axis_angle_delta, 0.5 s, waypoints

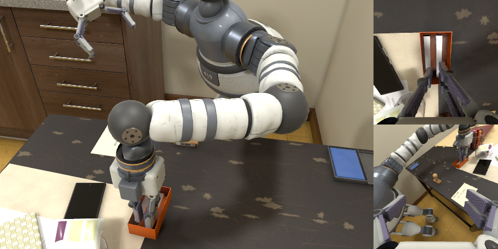R 365 -55 213, -20 82 -54, 95 2 -32, 120. L 514 348 35, -1 2 -100, -64 77 2, 14. Camera 670 713 576, -45 -64 -63, -82 57 0

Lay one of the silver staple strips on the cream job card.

right position: 0.0 0.0 0.1
left position: -0.4 0.5 0.1; rotation: 0.70 0.71 0.00 1.3
